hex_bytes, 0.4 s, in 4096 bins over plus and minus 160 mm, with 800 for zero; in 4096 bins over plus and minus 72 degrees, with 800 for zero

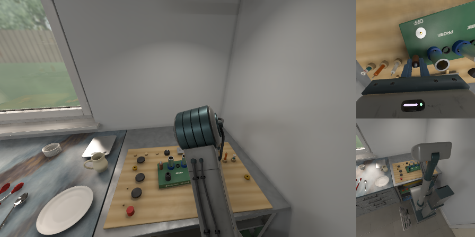R 164 557 561, 0 100 2, -100 0 -2, 19. Base. Camera 1539, 0 48 88, 100 0 0

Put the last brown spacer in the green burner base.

80080283B800800800FFF800800800
